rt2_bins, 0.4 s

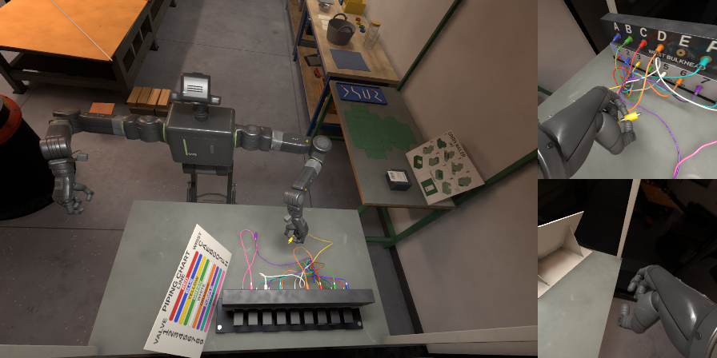R 373 -370 1164, 7 35 -93, 98 -17 1, 15, tips 17 26 106, 17 68 108, 7 43 74, -10 40 66, -22 39 60. L 418 429 1001, 22 -31 -93, -50 -85 16, 2, tips 18 -34 106, 18 -58 108, 6 -45 63, -10 -43 56, -22 -42 51. Base. Camera 819 154 2057, -56 14 -81, 3 99 15

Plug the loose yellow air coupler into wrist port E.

0 129 128 128 128 128 128 216 128 128 128 128 128 128 128 128 128 128 128 128 128 128 128 178 126 141 122 132 186 255 128 128 128 128 128 128 128 128 128 128 128 128 128 128 128 128 128 128
